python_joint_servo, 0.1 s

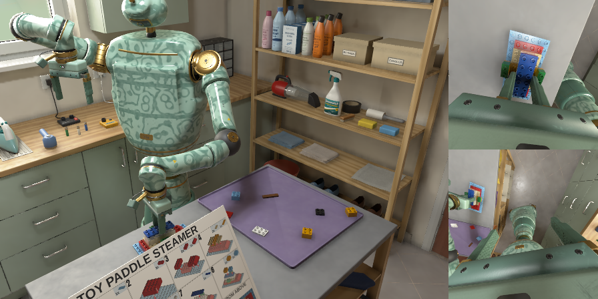R joints 126 25 -99 99 -96 111 -144, 403 -84 446, 0 0 -100, 0 -100 0, 110. L joints 44 30 -47 81 87 -116 38, 490 237 77, -1 -1 -100, -56 -83 1, 31. Torso joints 449. Base. Camera 1313 772 838, -83 -31 -45, -35 94 -1
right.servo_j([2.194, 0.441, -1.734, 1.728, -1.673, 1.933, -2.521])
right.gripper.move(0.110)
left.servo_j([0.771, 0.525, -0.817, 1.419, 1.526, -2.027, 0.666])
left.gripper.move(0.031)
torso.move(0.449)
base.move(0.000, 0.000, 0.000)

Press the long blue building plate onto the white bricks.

left.servo_j([0.767, 0.526, -0.816, 1.417, 1.520, -2.019, 0.659])
left.gripper.move(0.021)
